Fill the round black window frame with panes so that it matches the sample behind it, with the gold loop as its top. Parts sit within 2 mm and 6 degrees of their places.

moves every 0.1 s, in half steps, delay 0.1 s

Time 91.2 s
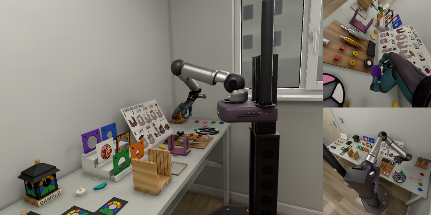C510 R540589624489599506429496430020t517522607i517569608m506545563r490543556l478542551e526496577

R543498467496446498500
R547500474496446498500e506498510
R550500479496448498500e514486515
R552500489496448498500e516488518
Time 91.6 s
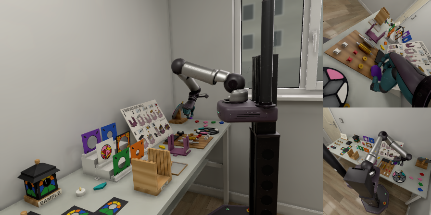C510 R546589618489599501451496413020t517522607i517569608m506545563r490543556l478542551e527494578

R553498495496448498500
R554498504496446498500
R553498510498446497500
R552498515498448497500
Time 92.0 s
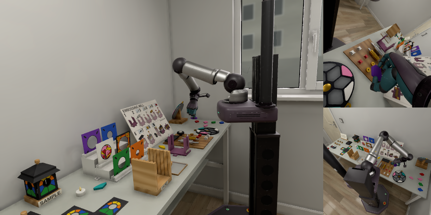C510 R554589617491599497477494403020t517522607i517569608m506545563r490543556l478542551e529493580

R551500518498448497500
R550504521498448497500
R549510522498448497500
R543518521500446496500
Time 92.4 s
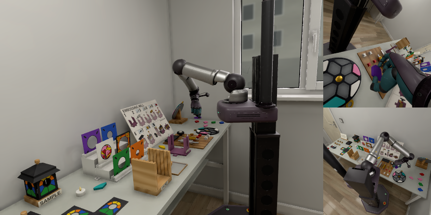C510 R562589619493600493504493400020t517522607i517569608m506545563r490543556l478542551e529495582

R538528519500446496500
R530536514500446496500
R523542511501448497500e475550482
R519546507501448497500e471556476
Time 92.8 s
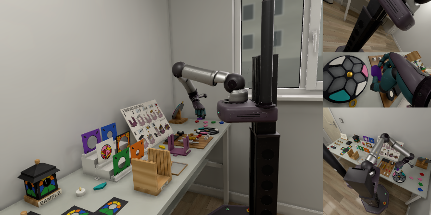C510 R568593622498600491532493406020t517522607i517569608m506545563r490543556l478542551e527500582

R516550507501448497500
R510552505501446497500
R509552504501446497500
R505552501501446497500
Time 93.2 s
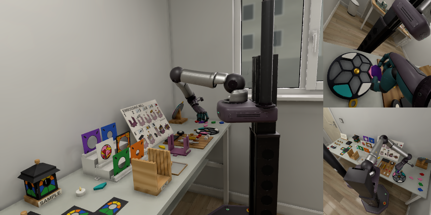C510 R570601624501600491556492418020t517522607i517569608m506545563r490543556l478542551e523508579

R504552500502448496500
R503552501502452496500
R502550499502458496500
R502538499501470497500
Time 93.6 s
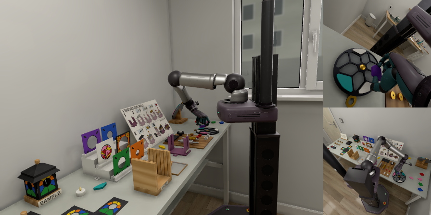C510 R571609624505600492577491437020t517522607i517569608m506545563r490543556l478542551e520513573

hold
hold
hold
hold
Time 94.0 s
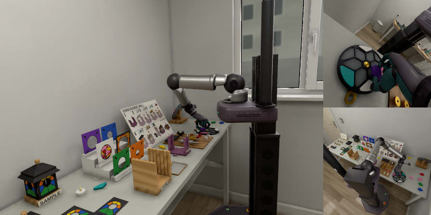C510 R571614624507600493584490447020t517522607i517569608m506545563r490543556l478542551e518517570

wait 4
R505506501502498499500
R507514503503498498500
R507518503
R503518501
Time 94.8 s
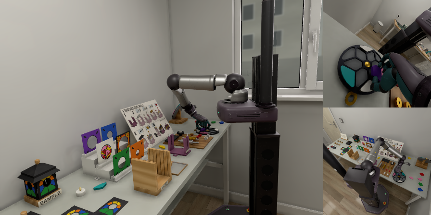C510 R572615624508600494585490448020t517522607i517569608m506545563r490543556l478542551e518517570

R499512498
R495506496
R492502495
R491500494500500504500
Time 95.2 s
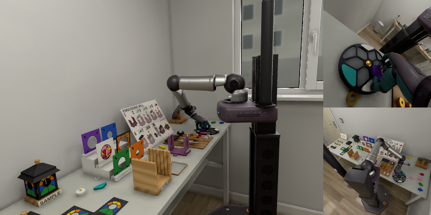C510 R571617624509600495585490448020t517522607i517569608m506545563r490543556l478542551e518519570

R495502496501500513500
R500504496501498521500
R503504498504498521500
R503502498503498517500
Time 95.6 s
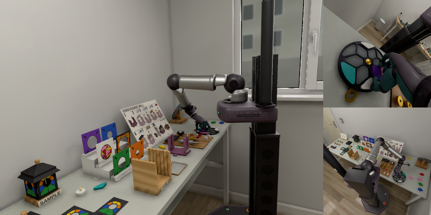C510 R570617624504600495585494448020t517522607i517570608m506545563r490543556l478542551e518517570

hold
Rt500504498i500495498
Rt500501500i500498500
Rt500499500i500501500
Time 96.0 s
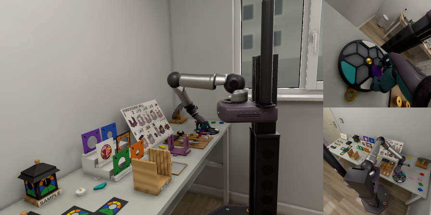C510 R570618624497600497586501449020t518523607i517570608m506545563r490543556l478542551e519514571

Rt499496500i500503500
Rt499494500i500506500
Ri499506500m500499505r500500503l501498503
Rt499498500m500499506r500499504l500499503
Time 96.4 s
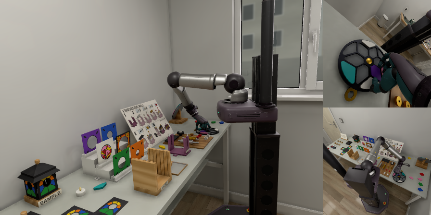C510 R570618624497600497586501449027t517518607i517574608m506545563r490543556l478542551e519514571

Rm500500506r500498507l500499504
Rm500500506r500500504l500499502
R502500499m500499505r500500503l501498504
Rr500500502
